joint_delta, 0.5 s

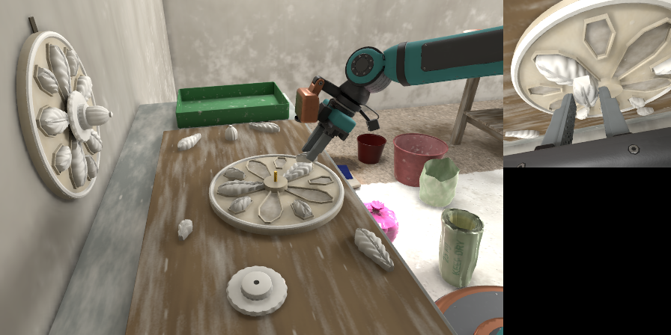R joints 33 -10 115 28 52 -55, 588 -248 95, 55 9 -83, -15 99 0, 29. Camera 700 495 488, 3 -86 -50, -100 -2 -4

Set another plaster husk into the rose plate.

R497468562509476485471
